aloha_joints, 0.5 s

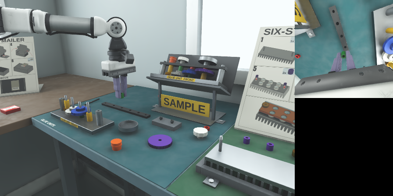R joints -52 95 95 103 87 84 55, 743 9 58, 1 1 -100, -96 27 0, 15. Torso joints 630. Base. Camera 165 -443 269, 82 49 -30, 50 -87 -4
[-0.910, 1.667, 1.666, 1.805, 1.511, 1.461, 0.951, 0.13, 0.630, 0.000, 0.000, 0.000]

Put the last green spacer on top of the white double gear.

[-1.231, 1.702, 1.582, 2.110, 1.468, 1.494, 0.964, 0.00, 0.633, 0.000, 0.000, 0.000]
